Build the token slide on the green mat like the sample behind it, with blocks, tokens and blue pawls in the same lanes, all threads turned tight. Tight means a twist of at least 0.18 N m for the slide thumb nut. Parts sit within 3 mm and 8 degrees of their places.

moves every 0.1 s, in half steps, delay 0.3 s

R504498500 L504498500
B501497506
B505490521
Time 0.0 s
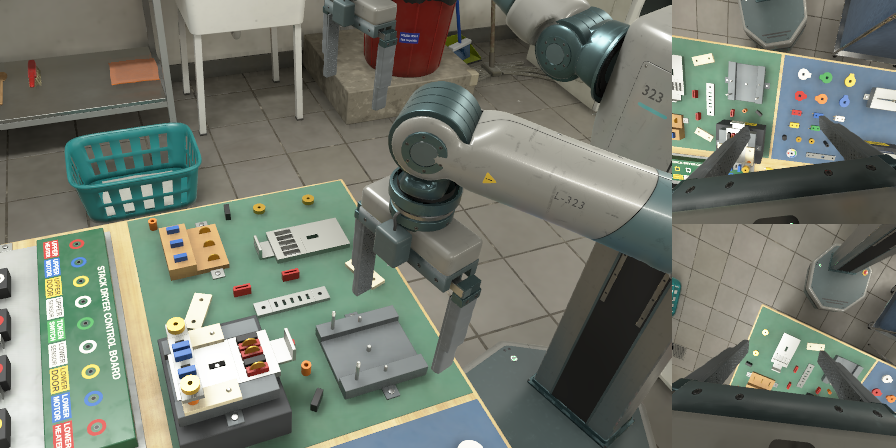C541 R514641499500600500562500421128e543576580 L526645369500600500562500421128e607591345

B509480540
B513474552
B513473553
B511479543
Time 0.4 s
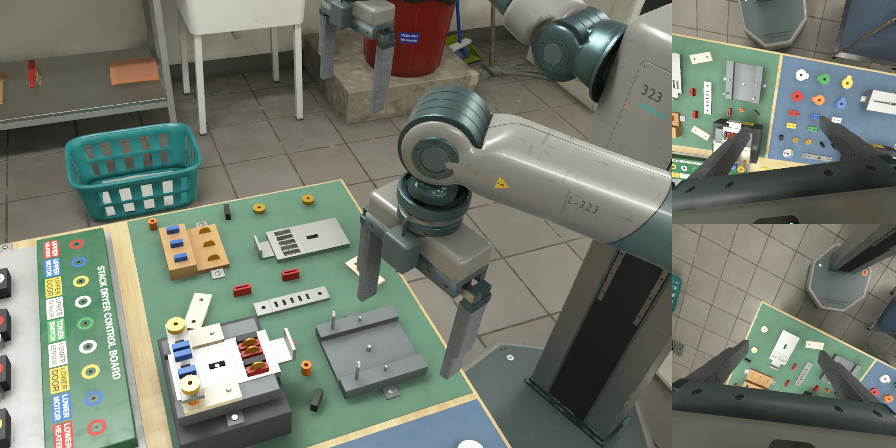C541 R512641495500600500565500424128e539576578 L528645365500600500565500424128e609591345

B506488525
hold
hold
hold
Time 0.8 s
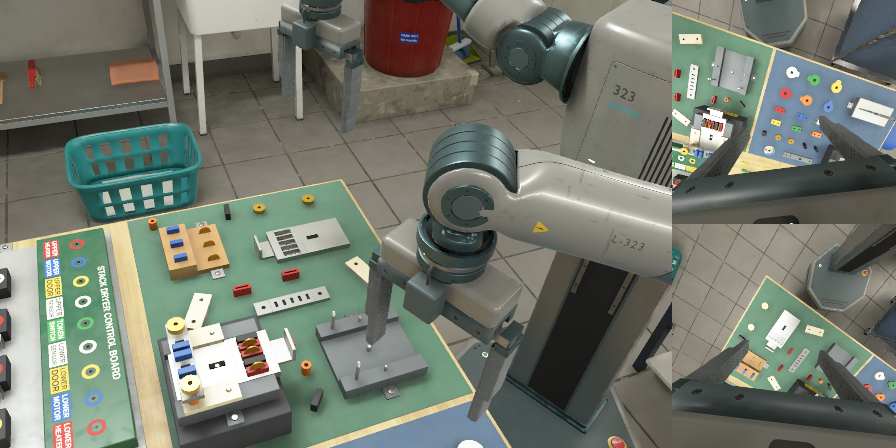C541 R498642479501600500574499433128e515576564 L532646352501600500574499433128e617591344

hold
hold
hold
hold
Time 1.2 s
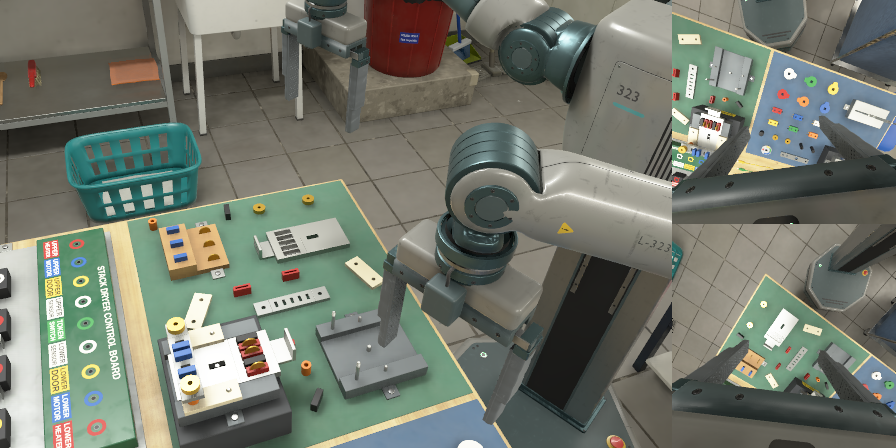C541 R500641478500600500575500433128e513576562 L535645351500600500575500434128e618590343

R506494500
L506496500
hold
hold
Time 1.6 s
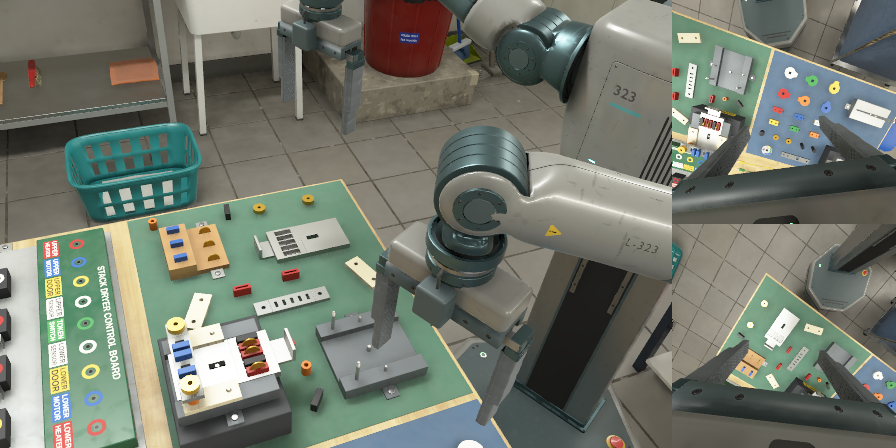C541 R499642478501600500575500433128e513576562 L533645352501600500575500434128e618591343

hold
hold
R504498501500502500500
R502498505500504500500
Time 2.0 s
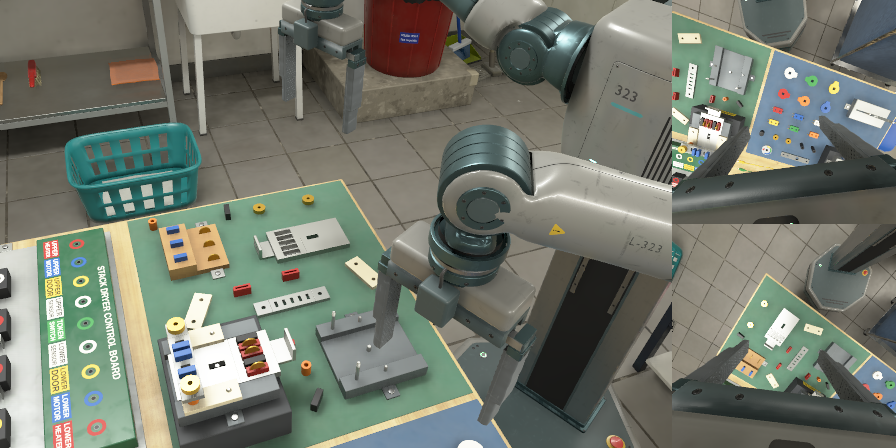C541 R499641478500600500575500433128e513576562 L534645352500600500575500434128e618591343

R499500508500508500500
R494500510497512501500
R492502514497518501500e504508510
R489502517497522501500e506508513
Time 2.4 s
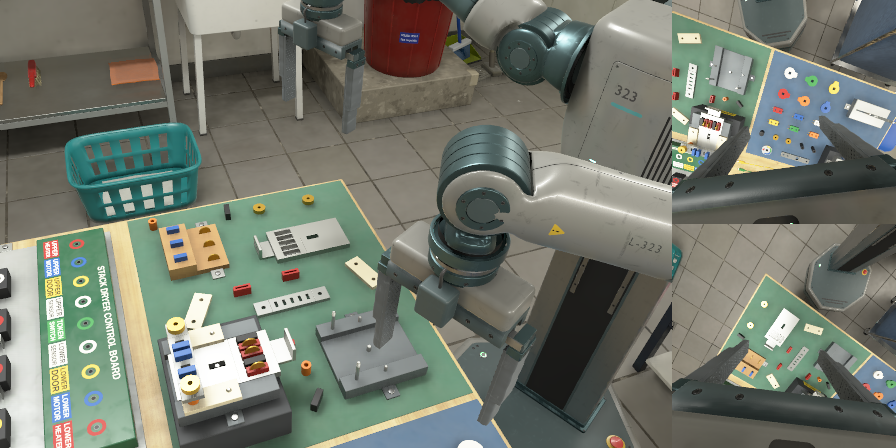C541 R499641478500600500574500432128e513576562 L534645352500600500575500434128e618591343

R488504519498524499500e507508516
R487506521496528499500e506516517
R487510523496530499500e505522519 L504498500
R483512526496534499500e506526522
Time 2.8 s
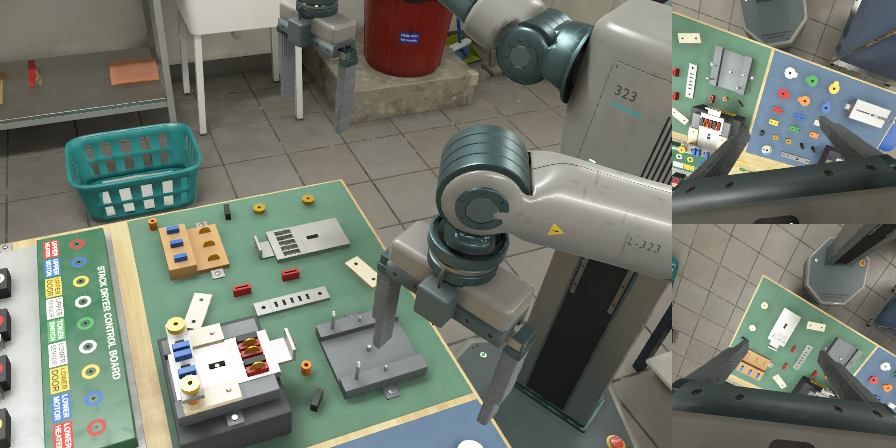C541 R497642481500600499566499425128e513578565 L534645352500600500575500434128e618591343

R483514526496536499500e505530521
R483516526497540497500e505530521
R483520526495542496500e505534521
R482522525495544496500e503536519
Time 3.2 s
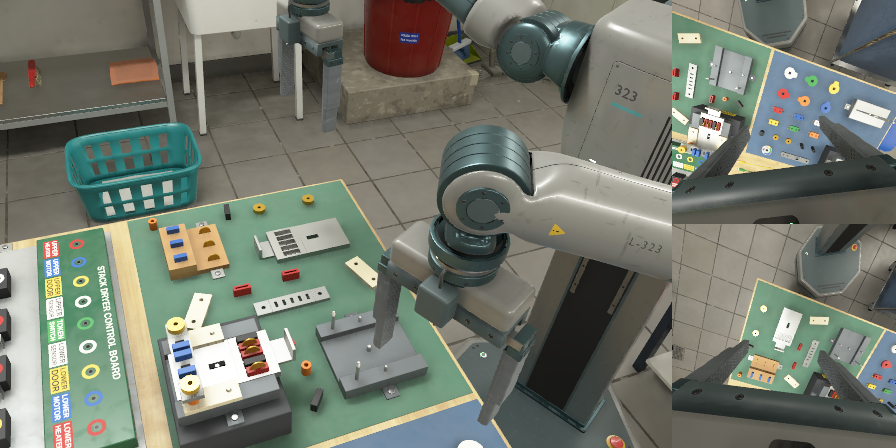C541 R493644484501600496552496415128e515582569 L534645352500600500575500434128e618591343

R482526523496544494500e502542518
R484528519496546494500e499544514
R484532518497546492500e496548511
R484534513498546493500e491552507
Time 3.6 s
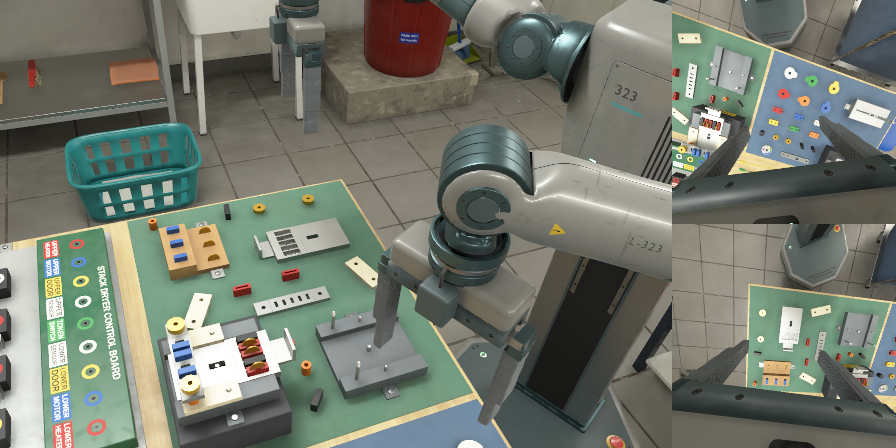C541 R490648488502600493530493405128e516588573 L534645352500600500575500434128e618591343

R486536509498546493500e490554504
R488538504499546491500e484562498
R487538499499546491500e484558496
R490538494499546491500e480562490
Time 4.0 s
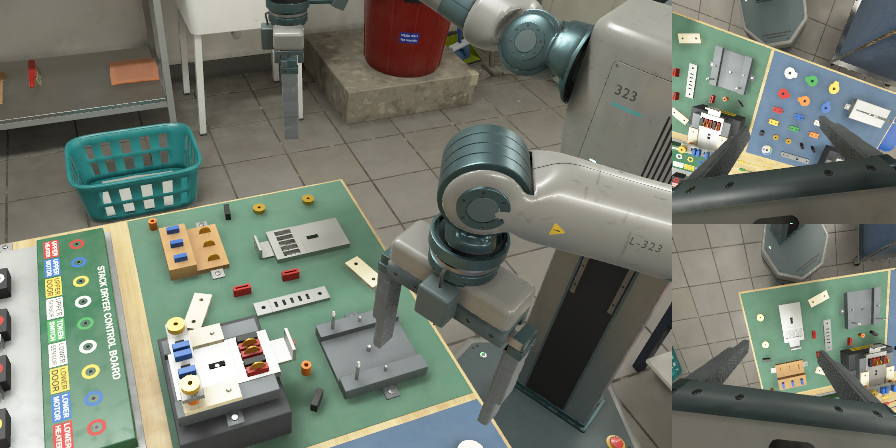C541 R487653491505599490503490401128e516595576 L534645352500600500575500434128e618591343

R489538489501544492500e479558487
R490536483501544492500e475556482
R491536479501542492500e470552477
R491534475503542493500
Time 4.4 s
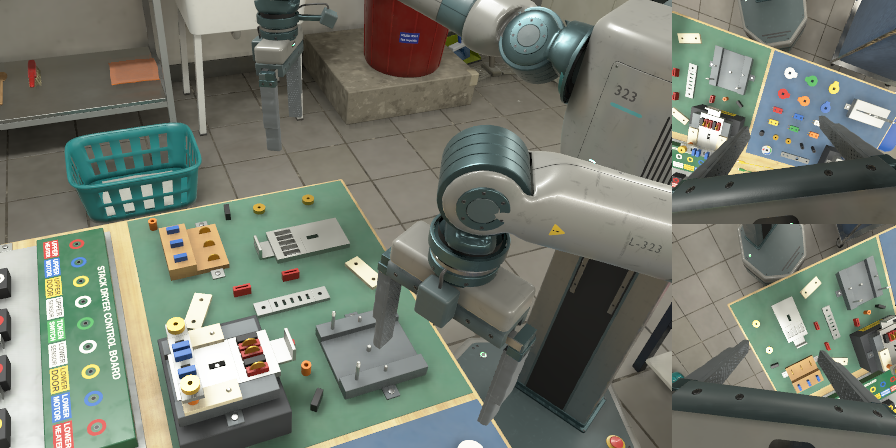C541 R484660491507599488476490404128e514604576 L534645352500600500575500434128e618591343

R491530473505538493500
R490526470505538493500
R491524468507536494500
R489522468506536496500e471526460 Le496502505
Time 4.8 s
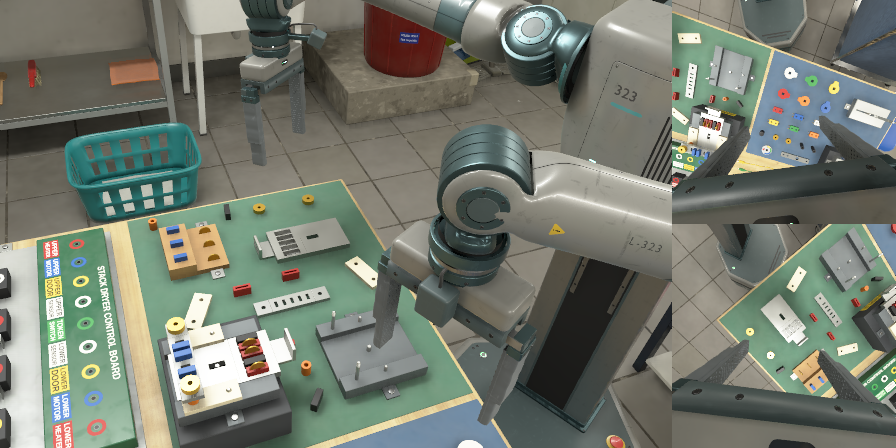C541 R482666487509599487452493412128e511612573 L534645352500600500575500434128e618591343

R490518466507534498500e471522460
R489514468509534499500e472512463
R488510465508534501500e469508458
R488508470508530501500e473502459 Le494500504
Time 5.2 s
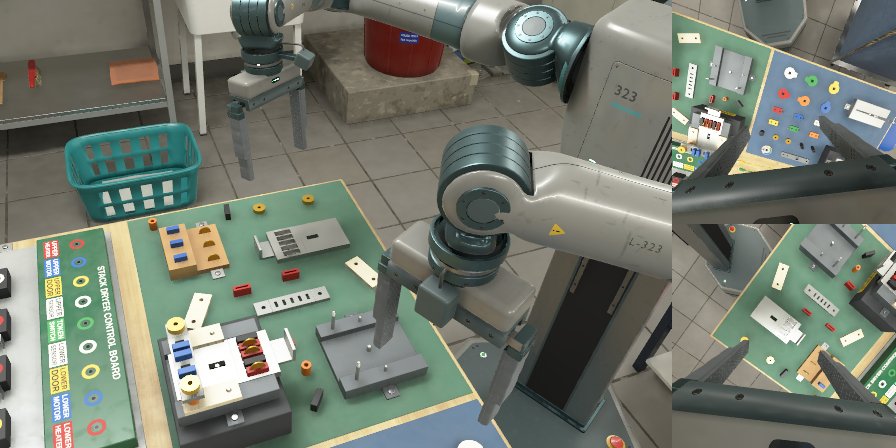C541 R480671482510599489436498424128e506618568 L534645351500600500575500434128e618591343

R488504471507528503500e474502462
R489500474507526503500e476498463
R488498476507524505500e477496465
R489496478507522505500e479492466
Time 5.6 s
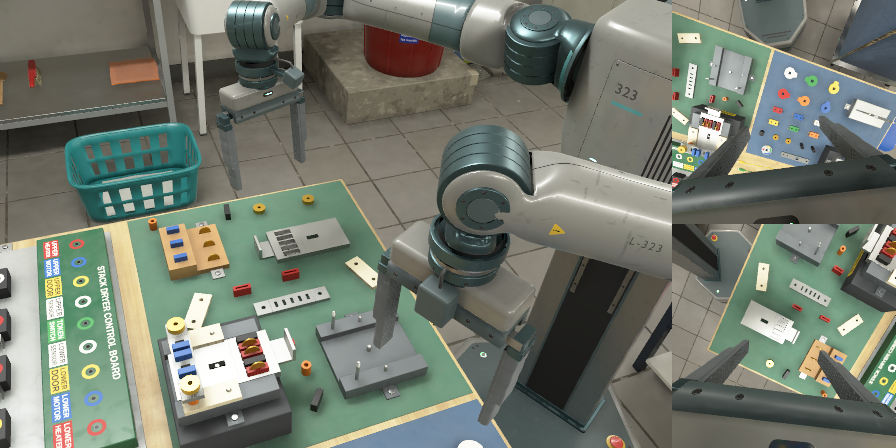C541 R477673476508599492422501437128e502619562 L534645351500600500575500434128e618590343

R488496480507520505500e480492468
R490494481507520505500e484490470 Le496502505
R491494484507518505500e486490471
R492492488506516507500e490490477
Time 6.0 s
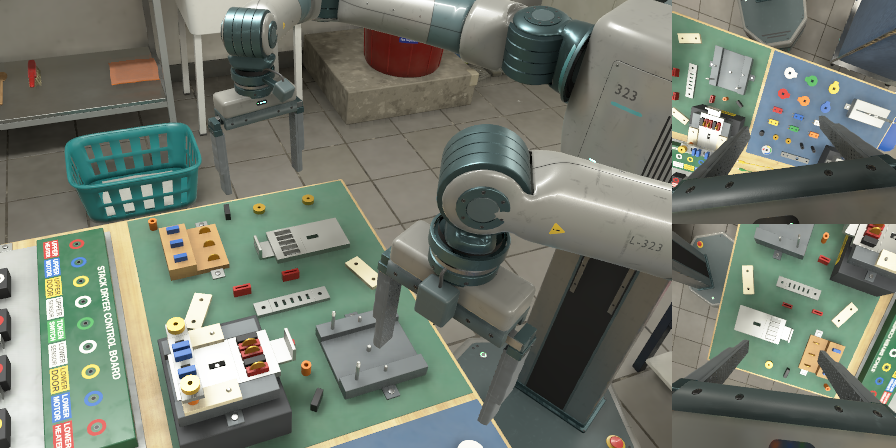C541 R475673472505600495414502449128e499618556 L534645352500600500575500434128e618590343

R493492491504514506500e491490479
R495492491502512505500e492492482
R496494494503508503500e493492484
R498494495501506503500
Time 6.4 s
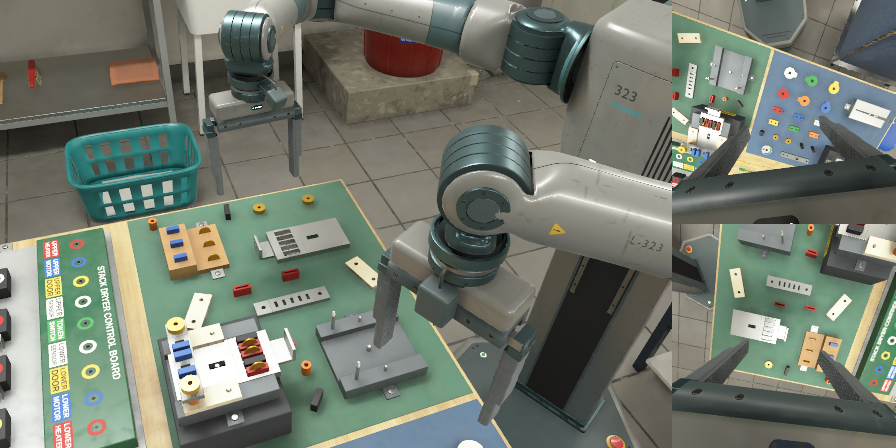C541 R473673470502600498409501458128e497616552 L534645351500600500575500434128e618590343

R499496497502504501500
hold
hold
hold
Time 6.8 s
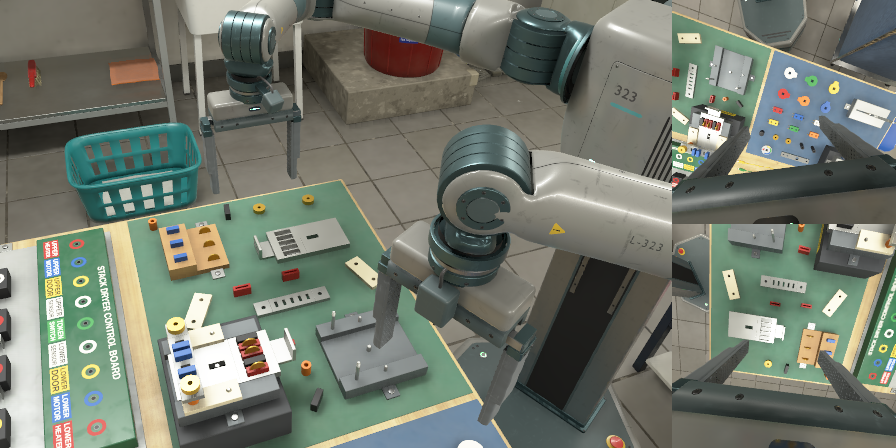C541 R472672469500600500407500463128e496615550 L534645352500600500575500434128e618590343

hold
hold
R506496500
R506494500
R506494500
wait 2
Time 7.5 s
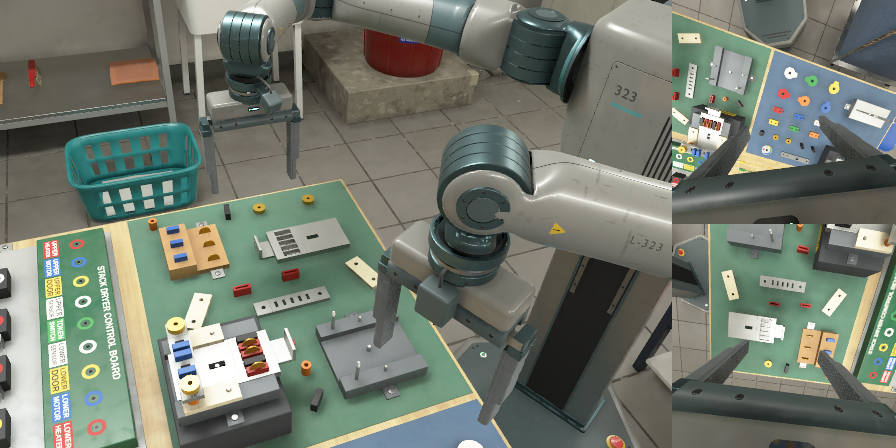C541 R472672469500600500407500463128e496615550 L534645352500600500575500434128e618590343

R506498500499500502460 L524498482
R506502500499500502460 L547496463
R506528500499500502460 L576496438
R507556498500500500460 L593496423
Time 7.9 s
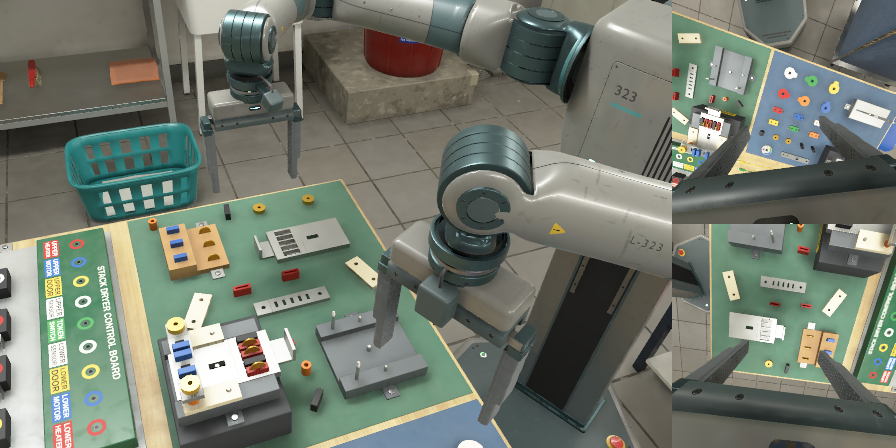C541 R472672469500600500407500463128e496615550 L534645352500600500575500434128e618590343

R506576500502500501460 L590498424
R504582500500500500460 L574500437
R502580501500500500472 L545500462
R501578503 L524498484
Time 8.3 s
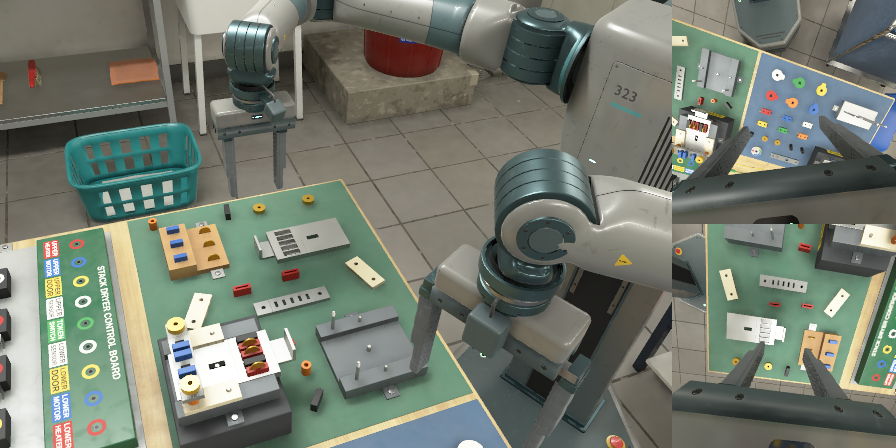C541 R473677468500600500407500463056e496616550 L545645341500600500575500434128e628591336

R501576503
R502574501 L504498500
R503568499
R503556499
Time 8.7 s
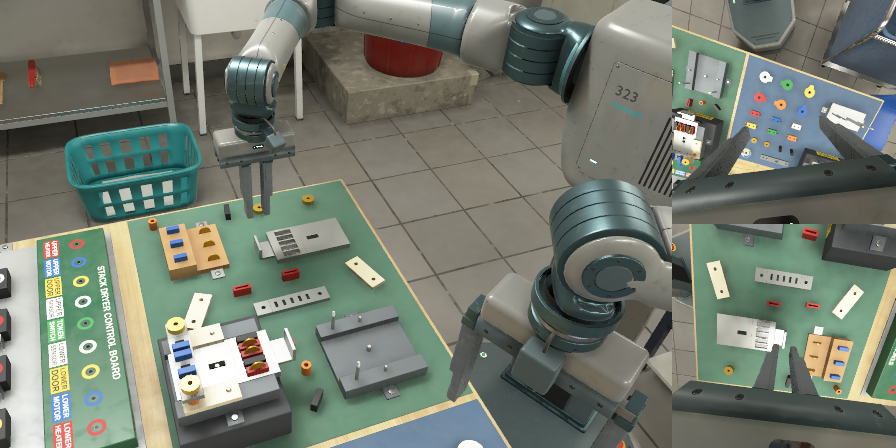C541 R473689468500600500407500463020e496619550 L553645335500600500575500433128e637592331

R503536499
hold
hold
hold
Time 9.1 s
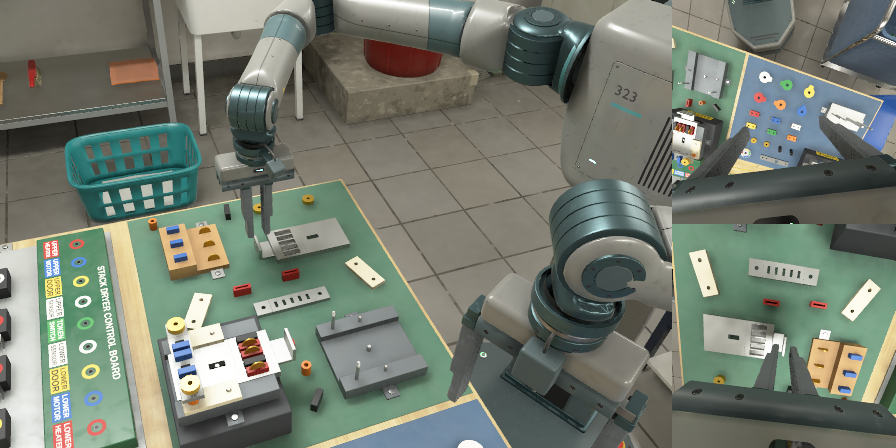C541 R473702468500600500407500463020e496622550 L553645335500600500575500434128e637592331

hold
hold
hold
L506496500
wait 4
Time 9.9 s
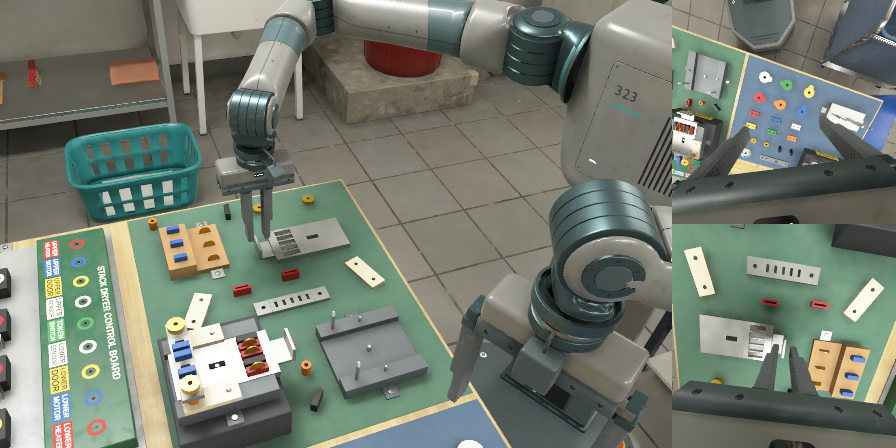C541 R473704468500600500407500463020e496623550 L553645335500600500575500434128e637592331

R501512503
R501526503
R503540503
R504542501e496508490
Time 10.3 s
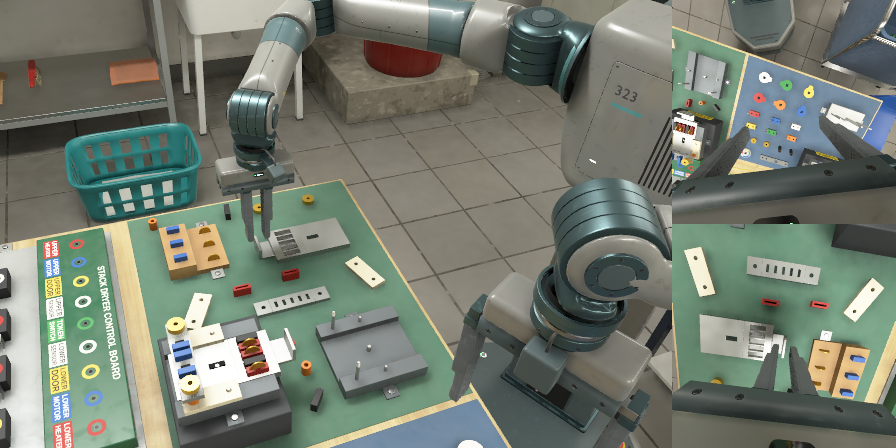C541 R473704468500600500407500463020e496623550 L553645335500600500575500434128e637592331

R502540501e496506490
R502532501e496504490
R502520501
hold
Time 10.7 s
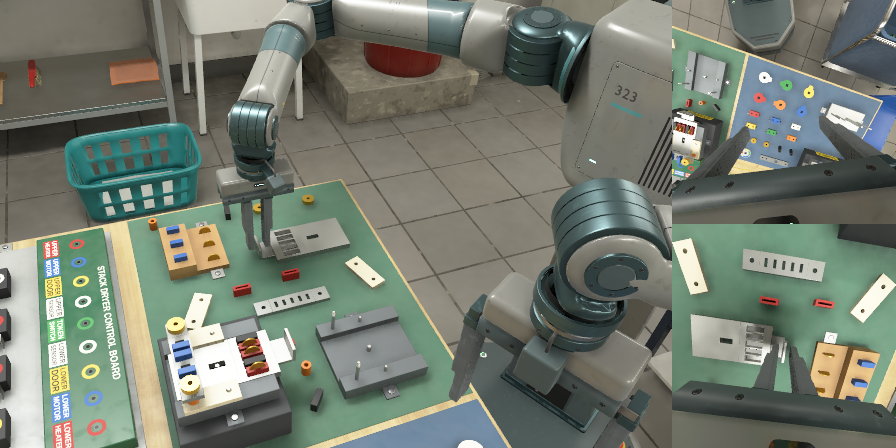C541 R473711469500600500407500463020e496624549 L553645335500600500575500434128e637592331

hold
hold
hold
R502500501499502502480
hold
